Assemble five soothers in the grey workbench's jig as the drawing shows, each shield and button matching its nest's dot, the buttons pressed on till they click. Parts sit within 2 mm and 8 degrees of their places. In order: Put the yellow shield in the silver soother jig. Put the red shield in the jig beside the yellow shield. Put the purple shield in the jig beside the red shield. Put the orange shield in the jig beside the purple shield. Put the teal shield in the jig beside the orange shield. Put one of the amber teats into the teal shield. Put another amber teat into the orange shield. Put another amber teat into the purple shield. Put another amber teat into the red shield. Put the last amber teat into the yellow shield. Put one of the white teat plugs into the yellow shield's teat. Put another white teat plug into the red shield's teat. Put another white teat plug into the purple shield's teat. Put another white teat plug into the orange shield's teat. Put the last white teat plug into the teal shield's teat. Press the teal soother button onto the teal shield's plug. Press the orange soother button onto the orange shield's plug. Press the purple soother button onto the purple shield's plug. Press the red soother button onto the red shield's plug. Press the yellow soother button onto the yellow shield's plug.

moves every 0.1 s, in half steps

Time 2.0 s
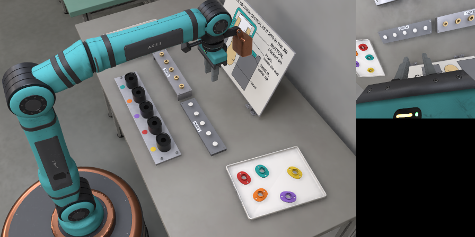C551 R520742485499600500457499590034

R600538394500486498500
R598538394498486498500
R598538396498484498500
R598538396498484498500
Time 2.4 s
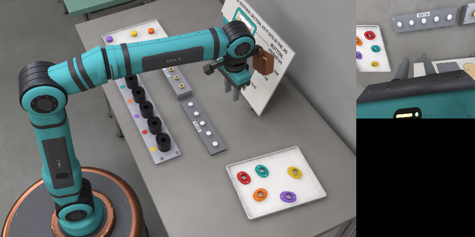C551 R534747471499600500451499587034

R598538396500484498500
R600538396500486498500
R598538396500486500500
R599536398498486500500
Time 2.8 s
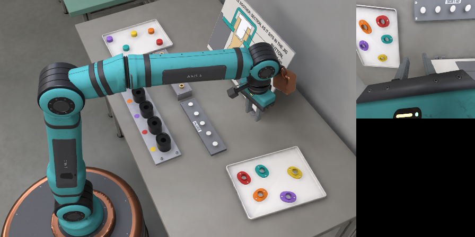C551 R552755452499600501443499582034

R599538398498486498500
R599538398498486498500
R598540396500486498500
R595544399500486498500
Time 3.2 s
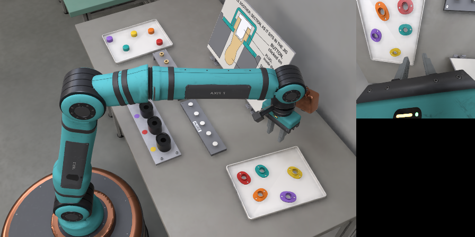C551 R568761436500600500436499577034

R592556403500484500500
R580570416498486500500
R565584433498486498500
R542582453498490498500
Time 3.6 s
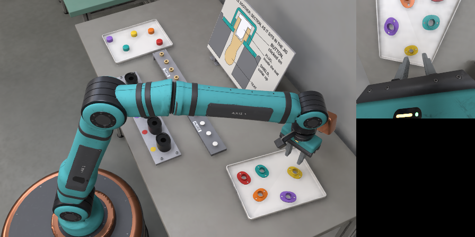C551 R581773422500600500430499572034

R522570476500492498500
R508548488
hold
R500508500500498500500
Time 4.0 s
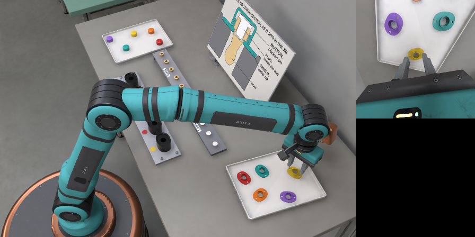C551 R583781420500600500429500570034

hold
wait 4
R496496501
hold
R496494503
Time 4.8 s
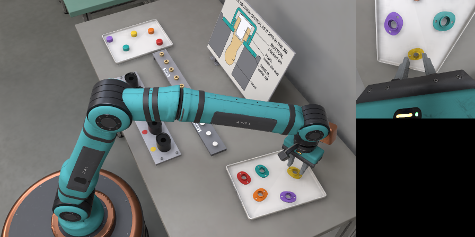C551 R583781420500600500428500570034

hold
hold
hold
R498500500
R500508502
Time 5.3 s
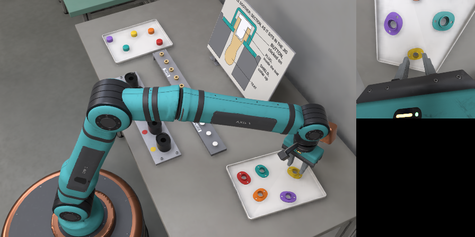C551 R583781420500600500428500570034

R502518502500502498500
R503526504
R500528502
R498524502
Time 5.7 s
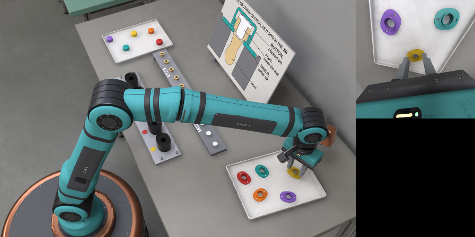C551 R584785421500600500429500570034

R498518500
R498510500
hold
hold
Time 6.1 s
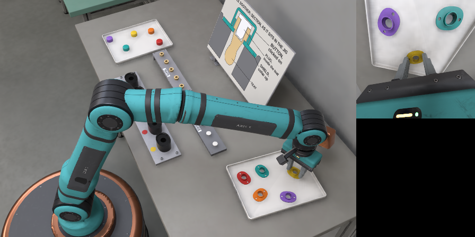C551 R584787421501600500429500570034

hold
R498498500498500500466
hold
hold
hold
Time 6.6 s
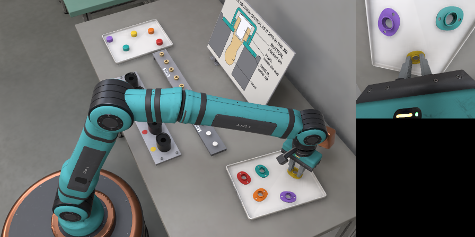C551 R584787420500600499429501570022

R498494502
R498482502
R496464503500502500500
R490438502500504500500
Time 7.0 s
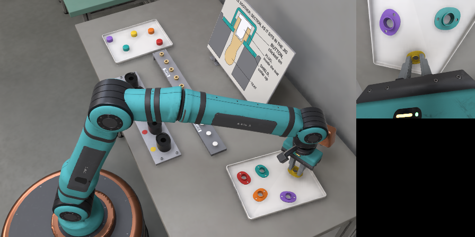C551 R583784421500600499429501571022

R479418506502506500500
R452408513500510500500
R423410521500510500500
R396430530500512500500
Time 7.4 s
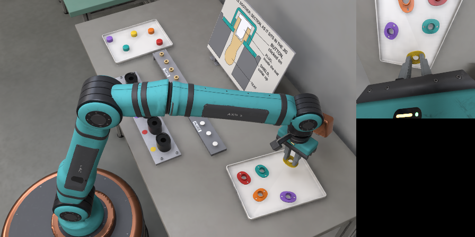C551 R576771423500600500433501574022

R376454536500512500500
R367478539500512500500
R363490538500512500500
R361494539500512502500
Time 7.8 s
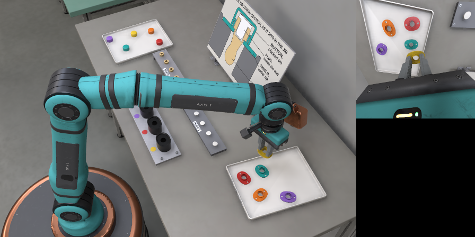C551 R555767429501600499438501578022

R361496539500512502500
R361498539500512500500
R361498539500512500500
R360498537502514500500
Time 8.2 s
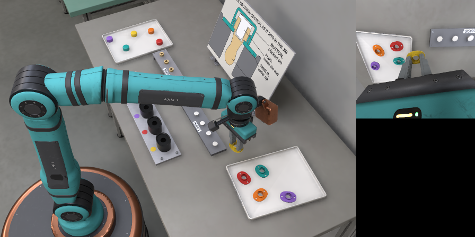C551 R533767435501600499443501582022

R361498539502512502500
R361498539502512502500
R361498539500512502500
R359498539500512500500
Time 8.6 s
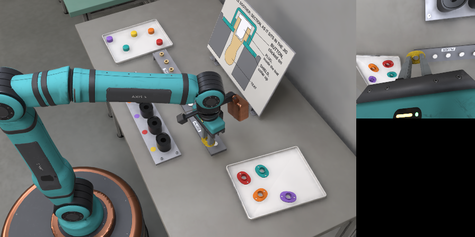C551 R511767441500600500449500586022

R360498537500512500500
R360500537500512500500
R364506536500512500500
R374518534500512502500
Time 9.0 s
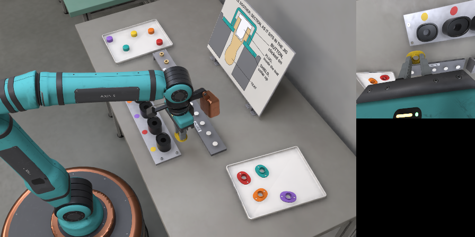C551 R489767447501600499455501589022

R391530529502512502500
R423538521
R452538513502506500500
R477528506500504500500
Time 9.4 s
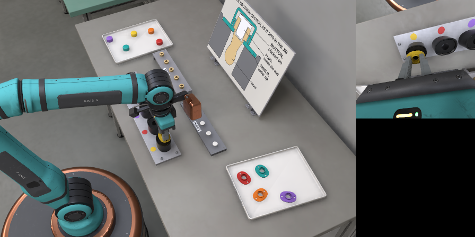C551 R477773450500600500459500591022

hold
hold
R498500500
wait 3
R498498498
hold
hold
R498502498
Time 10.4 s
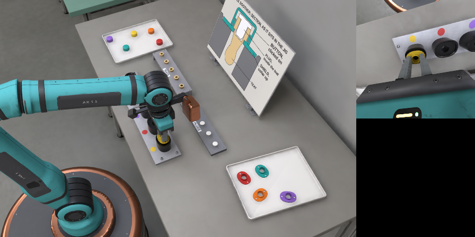C551 R476775450500600500460500592022

R498506498
R498510498
R498512498
R498512498
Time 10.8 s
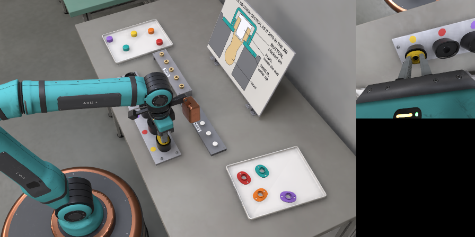C551 R476776450500600500460500592022

R496512499
R496510501
hold
R498504500
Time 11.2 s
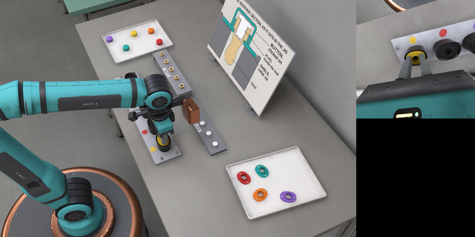C551 R476778450500600499460501592022

hold
hold
hold
R500498500
R500496500
R500498500
R498500500
R498502500
hold
hold
R498498500
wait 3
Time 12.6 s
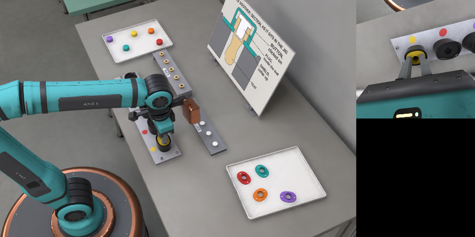C551 R476778450500600499460500592022

R498498498500500500512
hold
hold
R498498500
R498494500
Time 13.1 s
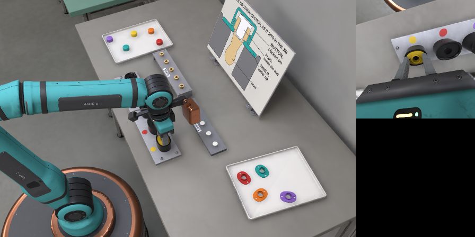C551 R476778450500600499460500592034

R502478500
R509460494500498500500
R537452479
R568452463500496500500
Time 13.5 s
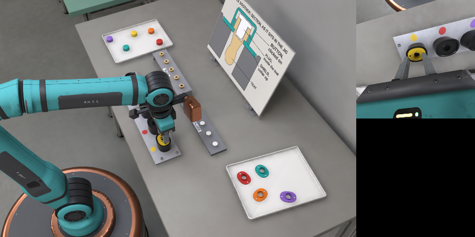C551 R478773449500600500460500592034

R598466449500494500500
R615478442500494500500
R622490436500494500500
R624494434500494500500
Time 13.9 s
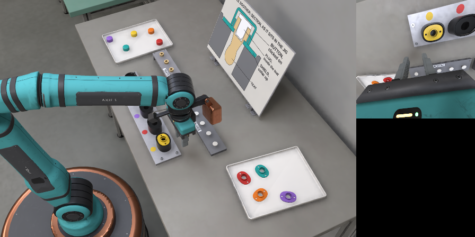C551 R495769441500600500457500590034

R624498434500492498500
R624498434
R626500433498494498500
R626500433498494498500
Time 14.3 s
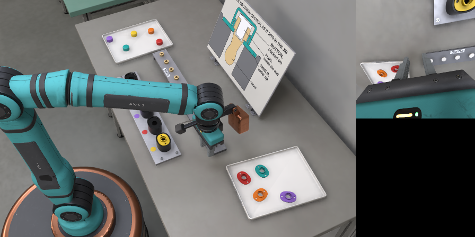C551 R512769432500600501454499589034

R626508435498492500500
R619518439
R604538446500494500500
R581554456500494498500
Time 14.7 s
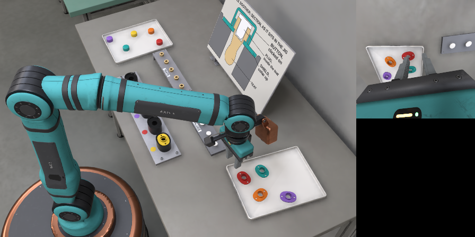C551 R535772420499600500451500587034

R552558472
R526550485
R509530494
hold
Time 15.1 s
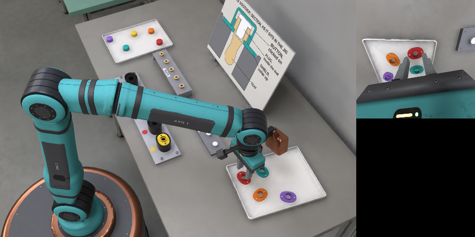C551 R542780417500600500449500586034

hold
hold
hold
R500510502500496500500
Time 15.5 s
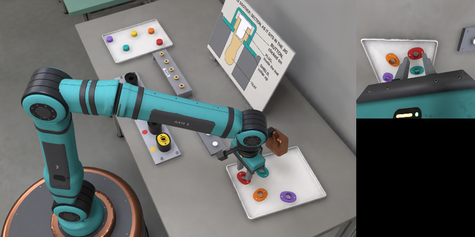C551 R542781417500600500449500586034

R500520502500494500500
R500528502
R498526500500496500500
R498522500
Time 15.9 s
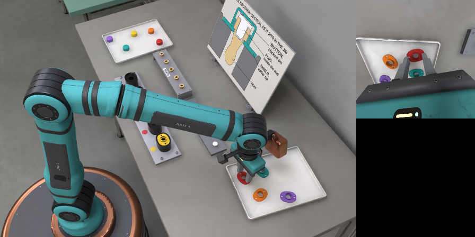C551 R542785417500600500446500584034

R498518500
hold
hold
R498500500
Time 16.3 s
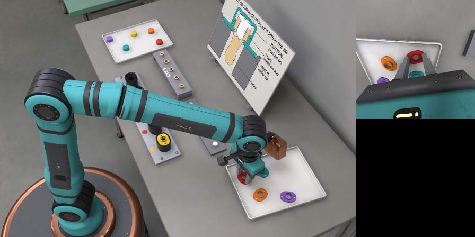C551 R542788417500600500446500584034

hold
hold
R498498500500500500466
hold
hold
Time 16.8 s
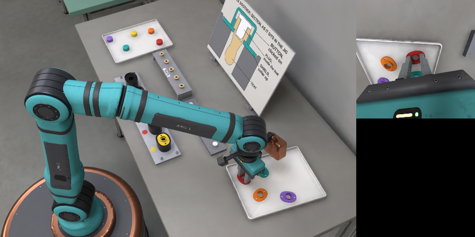C551 R542788417500600500446500584022

hold
R498490500
R498474500
R494450503
R487426508500502500500
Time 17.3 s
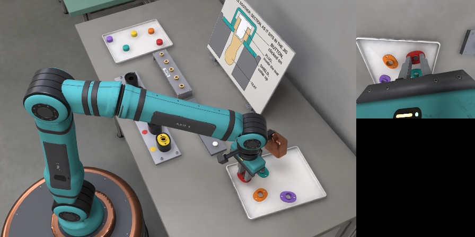C551 R542783417500600500446500584022

R470412522500504500500
R444408539500506500500
R419424556500506500500
R399446570500506500500
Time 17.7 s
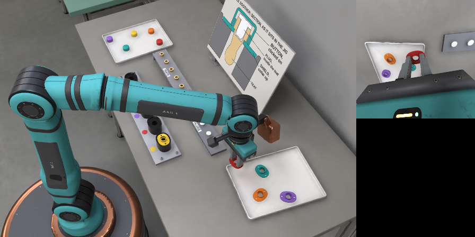C551 R533770423500600500449500586022

R389470578500506500500
R383486583500506500500
R381494584500506500500
R379498584502506500500
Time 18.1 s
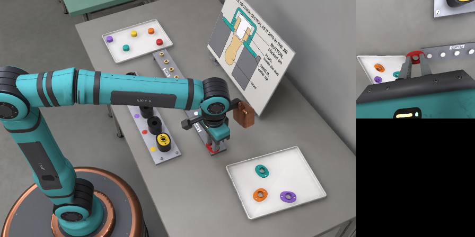C551 R515768436500600499451501587022

R379498584502506500500
R379498584502506502500
R379498584502506502500
R379498582502506502500
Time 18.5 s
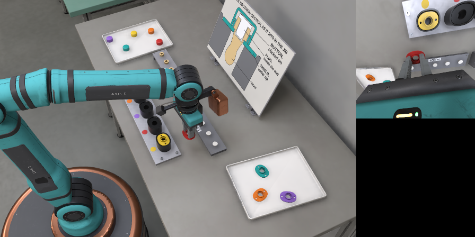C551 R496768450500600499454501589022

R379500582502506500500
R381502582500506500500
R387510578500506500500
R398522572502506502500
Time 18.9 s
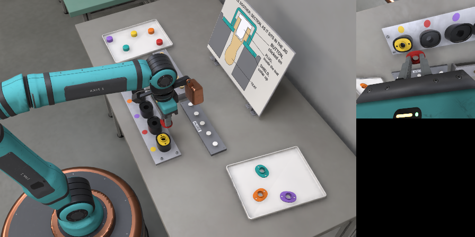C551 R477769463501600499457502590022

R417532556502506502500
R444538539
R468534522
hold
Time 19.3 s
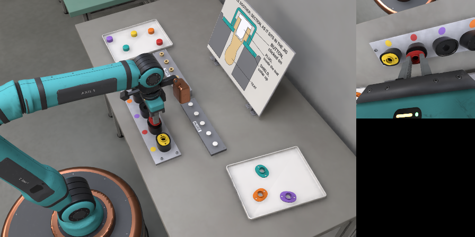C551 R468774469500600499459501591022

hold
hold
R498500500
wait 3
R498500498
R496504499
